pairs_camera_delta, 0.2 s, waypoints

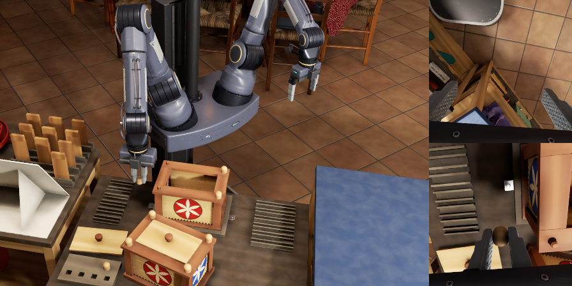R -246 116 1751, -4 79 61, 99 13 -10, 20. L 326 -189 1994, -5 78 62, 77 -37 52, 110. Base. Camera 1350, 4 -79 -62

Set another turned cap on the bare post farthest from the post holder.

R: position x=+42 y=-41 z=+26 rotation rx=+0.4 ry=+0.1 rz=-0.1 grip=-20 | L: rotation rx=-0.1 ry=+0.0 rz=+0.0 | base forward=+0 left=+0 turn_left=+0.0
